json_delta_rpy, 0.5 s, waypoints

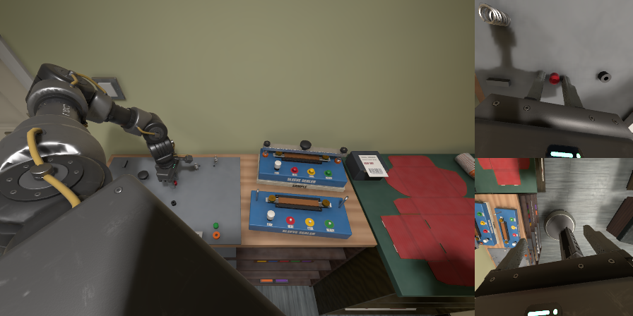R 370 -290 1365, 0 0 -100, -61 -79 0, 110. L 326 571 875, 0 0 -100, -84 -55 0, 34. Head 40 49. Camera 111 50 1594, 51 42 -75, 64 -77 0

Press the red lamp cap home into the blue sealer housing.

{"right": {"position": {"x": -0.2, "y": -0.1, "z": 0.0}, "rotation": {"roll": 0.0, "pitch": 0.0, "yaw": -0.1}}, "left": {"position": {"x": -0.2, "y": -0.2, "z": -1.7}, "rotation": {"roll": 0.3, "pitch": -0.4, "yaw": 0.5}, "grip": 0.12}}
